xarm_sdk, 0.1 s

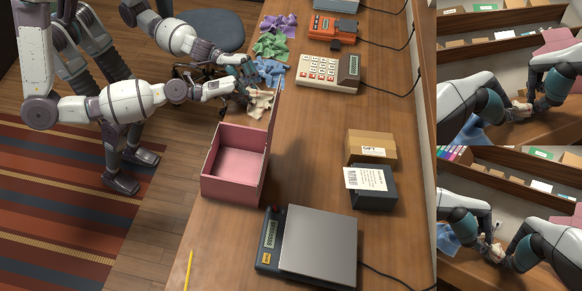R 649 -15 789, 63 41 -66, 66 15 74, 0, tips 19 44 153, 25 63 155, 9 56 79. L 642 56 787, 74 -28 -61, -66 -12 -74, 0, tips 18 -45 154, 25 -64 155, 9 -56 78. Base. Camera 1004 -1024 1743, -28 60 -75, 91 42 0
right.set_servo_cartesian([648.6, -14.7, 788.7, 131.7, -10.0, 114.1])
right.set_gripper_position(0)
right.move_thumb(18.9, 44.2, 153.1)
right.move_index(25.2, 63.2, 154.7)
right.move_middle(8.7, 55.7, 78.7)
left.set_servo_cartesian([642.4, 55.6, 787.4, -129.4, -16.2, -98.2])
left.set_gripper_position(0)
left.move_thumb(18.4, -45.2, 154.1)
left.move_index(25.1, -64.2, 155.0)
left.move_middle(9.0, -56.1, 78.0)
base.move(0.0, 0.0, 0.0)

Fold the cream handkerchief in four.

right.set_servo_cartesian([643.6, -15.5, 785.8, 131.8, -10.0, 114.1])
right.set_gripper_position(1)
right.move_thumb(23.0, 64.5, 147.0)
right.move_index(29.3, 41.5, 145.4)
right.move_middle(8.8, 55.4, 79.0)
left.set_servo_cartesian([636.8, 54.4, 784.3, -129.4, -16.3, -98.1])
left.move_thumb(22.3, -58.1, 150.7)
left.move_index(27.1, -52.4, 151.1)
left.move_middle(9.0, -56.1, 77.9)
base.move(0.0, -0.1, 0.0)
